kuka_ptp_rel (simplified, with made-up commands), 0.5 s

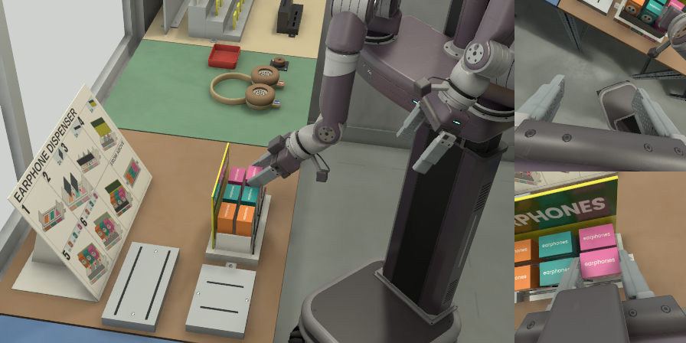R joints -32 45 39 88 87 -43 -12, 460 -113 943, 48 -50 -72, -71 -70 1, 51. L joints 19 -8 14 145 61 22 76, 328 205 1164, 38 -21 -90, -48 -88 0, 94. Torso joints 851. Base. Camera 1243 855 1958, -49 -60 -63, -80 60 5

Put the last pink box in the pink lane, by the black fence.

R: PTP_REL {A1 0.13, A2 1.77, A3 0.29, A4 -1.48, A5 -0.77, A6 0.14, A7 0.81}
R: GRIP(48.5)
L: PTP_REL {A1 -0.03, A2 0.06, A3 -0.03, A4 -0.03, A5 -0.04, A6 -0.01, A7 0.07}
